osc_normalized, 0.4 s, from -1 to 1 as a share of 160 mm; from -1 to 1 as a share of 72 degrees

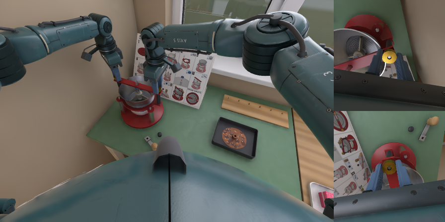R 541 44 207, -1 0 -100, -93 36 0, 29. L 616 229 207, 0 1 -100, 82 57 0, 29. Base. Head 1 53. Camera 104 1 624, 61 1 -79, 1 -100 0

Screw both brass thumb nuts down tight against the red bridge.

[-0.006, 0.000, 0.000, 0.000, 0.006, -0.001, 0.21, 0.000, 0.000, 0.000, 0.000, 0.000, -0.003, 0.21, 0.000, 0.000, 0.000, 0.000, 0.000]
